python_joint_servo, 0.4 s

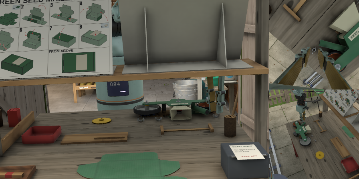R joints -37 51 101 0 28 -89, 665 474 901, 0 0 -100, -82 -58 0, 32. Torso joints 231. Camera 2398 171 1363, -98 -3 -21, -2 100 -5
arm.servo_j([-0.640, 0.889, 1.767, 0.008, 0.482, -1.553])
arm.gripper.move(0.032)
torso.move(0.231)

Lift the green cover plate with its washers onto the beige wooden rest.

arm.servo_j([-0.638, 0.866, 1.774, 0.008, 0.499, -1.549])
arm.gripper.move(0.072)
